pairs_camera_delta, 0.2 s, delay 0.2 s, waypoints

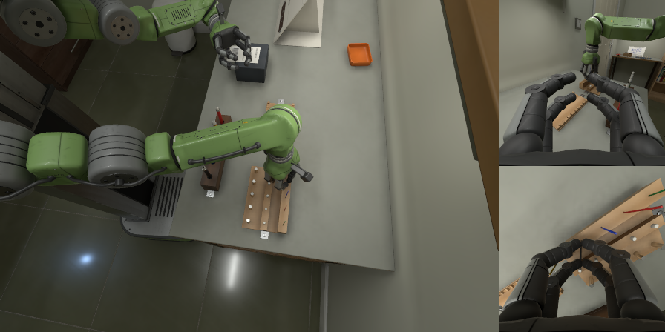R 97 36 684, 15 45 88, -66 71 -24, 0, tips 18 -8 146, 18 7 147, -18 7 147, -18 -7 147. L -27 -317 695, 44 82 -35, -90 43 -13, 18, tips 18 17 147, 18 -17 147, -18 -17 147, -18 17 146. Base. Camera 716, -5 -37 -93

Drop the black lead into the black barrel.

R: position x=+0 y=-5 z=-12 rotation rx=+0.3 ry=+0.0 rz=-0.2 thumb thumb_x=+0 thumb_y=+1 thumb_z=-1 index index_x=+0 index_y=-2 index_z=+0 middle middle_x=+0 middle_y=-3 middle_z=+0 ring ring_x=+0 ring_y=+3 ring_z=+0 | L: position x=+0 y=+0 z=+0 grip=-1 thumb thumb_x=+0 thumb_y=+0 thumb_z=+0 index index_x=+0 index_y=+0 index_z=+0 middle middle_x=+0 middle_y=+0 middle_z=+0 ring ring_x=+0 ring_y=+1 ring_z=+1 | base forward=+0 left=+0 turn_left=+0.1
